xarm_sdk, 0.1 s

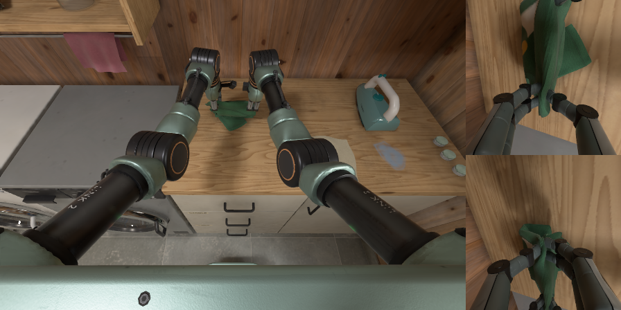R 724 -75 972, 32 5 -95, -95 5 -32, 2, tips 0 -11 144, 12 7 146, -12 8 146. L 731 64 972, 32 -5 -95, -95 2 -32, 1, tips 0 10 145, 12 -8 147, -12 -8 146. Base. Head 0 57. Camera 126 0 1530, 54 0 -84, 0 -100 0
right.set_servo_cartesian([723.9, -74.7, 971.8, -161.5, 3.7, -91.6])
right.set_gripper_position(11)
right.move_thumb(0.0, -11.0, 144.3)
right.move_index(11.5, 7.3, 146.3)
right.move_middle(-11.5, 8.1, 146.0)
left.set_servo_cartesian([730.8, 63.5, 972.4, -161.3, -2.4, -91.9])
left.set_gripper_position(10)
left.move_thumb(0.0, 10.4, 144.6)
left.move_index(11.5, -8.5, 146.8)
left.move_middle(-11.5, -7.8, 146.2)
base.move(0.0, 0.0, 0.0)
head.move(-0.1, 57.0)

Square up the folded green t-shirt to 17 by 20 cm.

right.set_servo_cartesian([713.3, -74.6, 962.9, -164.1, 3.6, -91.8])
right.set_gripper_position(0)
right.move_thumb(0.0, 19.4, 124.6)
right.move_index(11.5, -18.3, 131.8)
right.move_middle(-11.5, -16.4, 132.6)
left.set_servo_cartesian([720.2, 64.0, 963.8, -163.9, -2.6, -91.9])
left.set_gripper_position(0)
left.move_thumb(0.0, -21.4, 123.8)
left.move_index(11.5, 18.9, 131.0)
left.move_middle(-11.5, 17.4, 132.1)
head.move(-0.1, 56.8)
